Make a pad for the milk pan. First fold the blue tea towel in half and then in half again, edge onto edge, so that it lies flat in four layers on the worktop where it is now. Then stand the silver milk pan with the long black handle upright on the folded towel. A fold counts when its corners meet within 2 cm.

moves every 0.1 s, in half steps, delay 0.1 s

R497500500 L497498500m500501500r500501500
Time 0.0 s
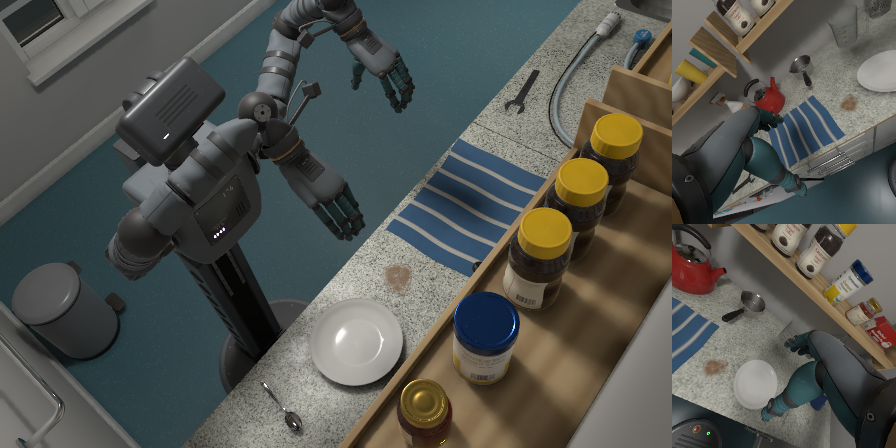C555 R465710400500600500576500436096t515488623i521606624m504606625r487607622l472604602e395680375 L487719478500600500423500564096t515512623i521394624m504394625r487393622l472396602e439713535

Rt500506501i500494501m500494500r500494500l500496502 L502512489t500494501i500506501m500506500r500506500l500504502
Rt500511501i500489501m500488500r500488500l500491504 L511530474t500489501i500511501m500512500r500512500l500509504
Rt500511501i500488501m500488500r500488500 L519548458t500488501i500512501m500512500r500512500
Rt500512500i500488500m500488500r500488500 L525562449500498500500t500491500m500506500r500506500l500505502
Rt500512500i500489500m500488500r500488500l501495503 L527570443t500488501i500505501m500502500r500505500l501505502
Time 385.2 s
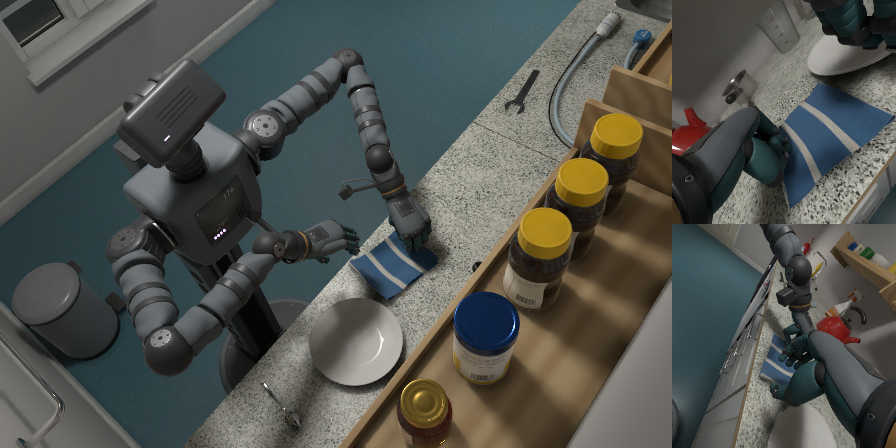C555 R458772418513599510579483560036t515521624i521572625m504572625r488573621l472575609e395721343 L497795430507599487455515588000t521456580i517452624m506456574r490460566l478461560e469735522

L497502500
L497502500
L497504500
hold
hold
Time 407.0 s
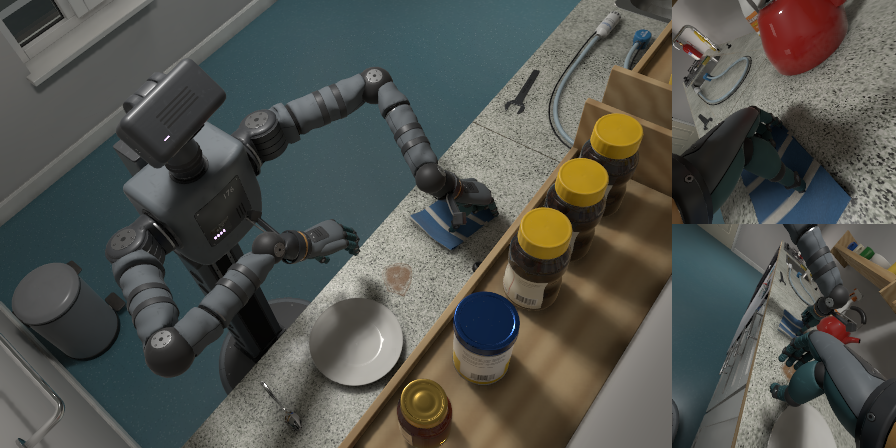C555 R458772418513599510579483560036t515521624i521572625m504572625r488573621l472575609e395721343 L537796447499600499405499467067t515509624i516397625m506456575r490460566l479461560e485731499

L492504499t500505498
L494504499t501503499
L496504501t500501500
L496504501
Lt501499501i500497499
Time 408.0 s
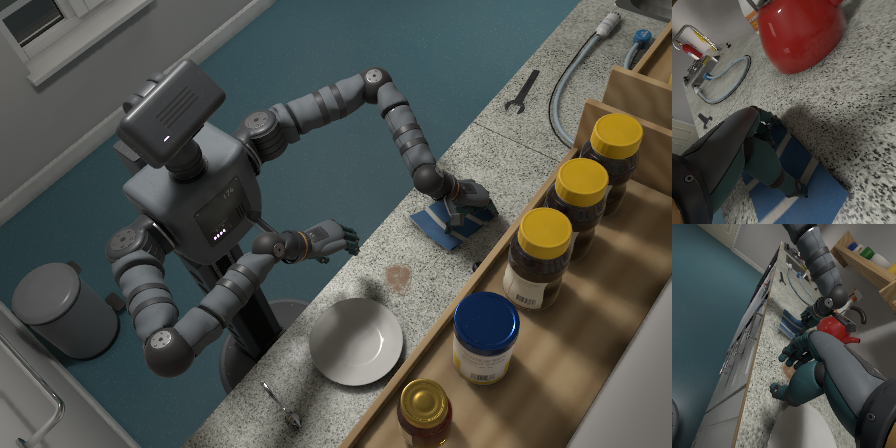C555 R458772418513599510579483560036t515521624i521572625m504572625r488573621l472575609e395721343 L536795446499600499405498467074t516513622i515392623m506456575r490460566l479461560e485731499

L494444492i500502501
L490438480500494500500
L488444464500484500500
L487454452502478499500i500501500
L487462450502478499500
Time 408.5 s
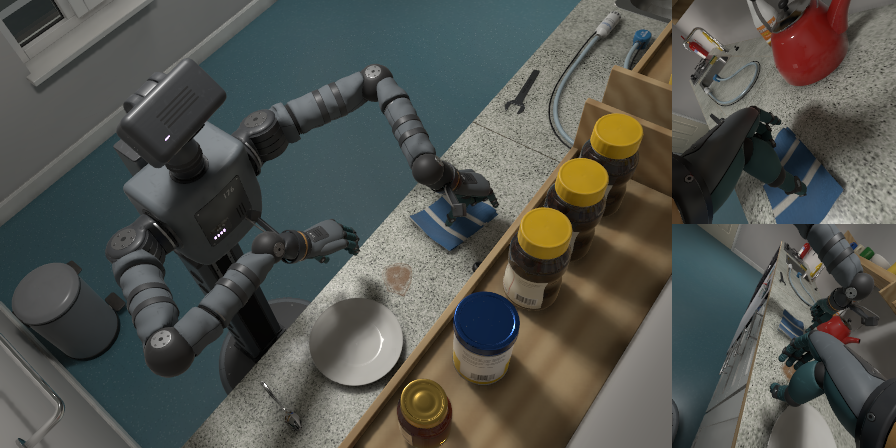C555 R457772418513599510579483560036t515521624i521572625m504572625r488573621l472575609e395721343 L534782442499600499408498462071t515512623i515394624m506456575r490460566l479461560e486727496

L487470455502482499500
L487476465502486499500e507478452
L491482477500490500500e504482465
Le502496483
hold
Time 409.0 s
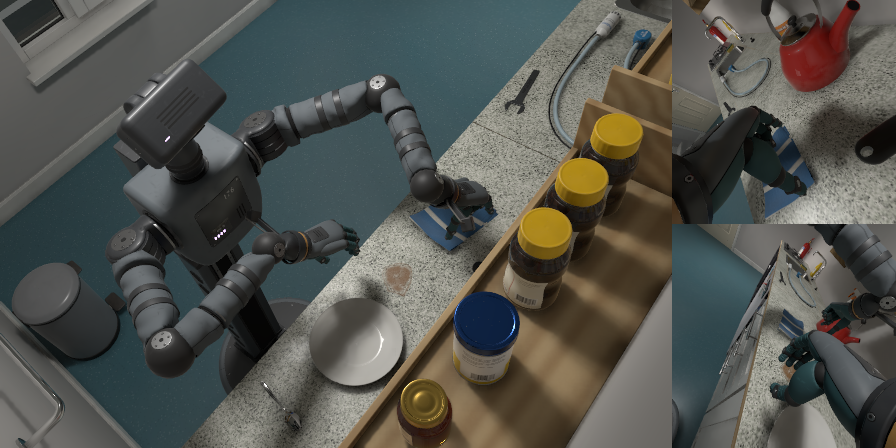C555 R458772418513599510579483560036t515521624i521572625m504572625r488573621l472575609e395721343 L532774431499600500415499448069t515512623i515399625m506456575r490460566l479461560e489722482

hold
hold
hold
hold
hold
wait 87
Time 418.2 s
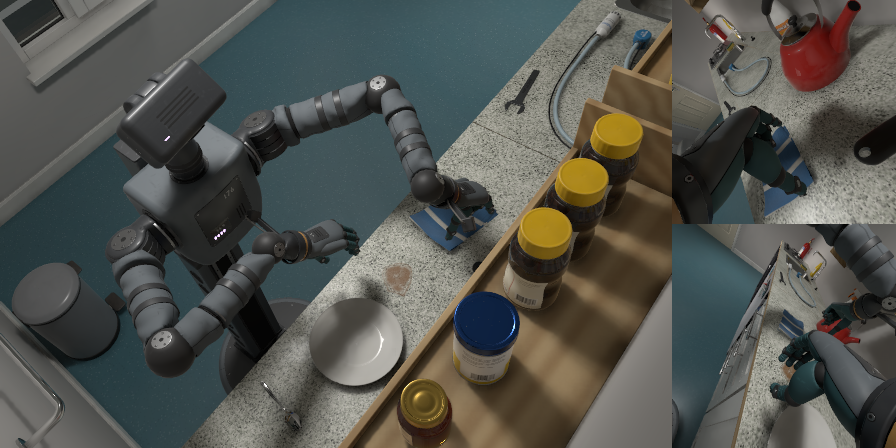C555 R458772418513599510579483560036t515521624i521572625m504572625r488573621l472575609e395721343 L532774431499600500415499448070t515512623i515397625m506456575r490460566l479461560e489722482

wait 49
Li501498499m499500507r500501503
Li503498500m499492528r500502517l501503509
Lt500501500i505497500m498466546r497479547l499495533
Li505497499m499443541r496450552l495467547
Li502499500m500445522r496438535l490438534
